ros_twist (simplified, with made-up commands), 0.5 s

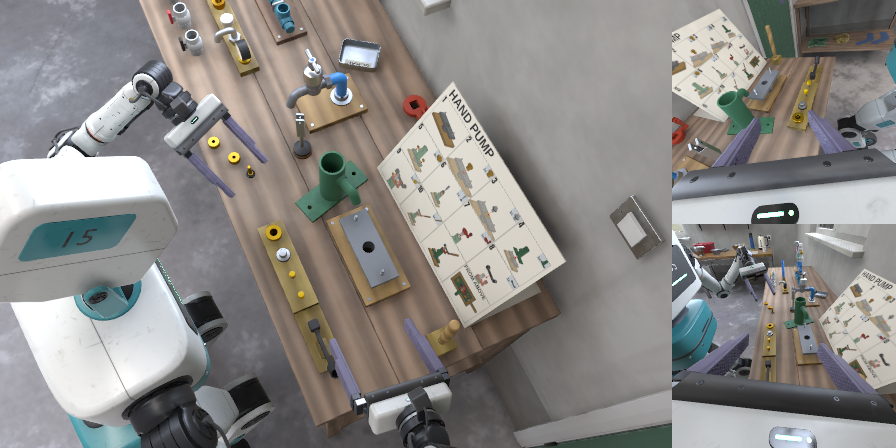R 396 -254 267, 15 87 -47, 95 -25 -16, 128. L 374 185 159, 29 -77 -56, -95 -29 -8, 88. Base. Camera 212 -410 1375, 20 31 -93, 85 -53 1

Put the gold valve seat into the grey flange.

right_twist: {linear: {x: 0.000, y: 0.000, z: 0.000}, angular: {x: 0.00, y: 0.00, z: 0.00}}
right_gripper: {position: 0.128}
left_twist: {linear: {x: -0.002, y: -0.135, z: -0.137}, angular: {x: 0.13, y: 0.20, z: -0.14}}
left_gripper: {position: 0.061}
cmd_vel: {linear: {x: 0.000, y: 0.000}, angular: {z: 0.000}}
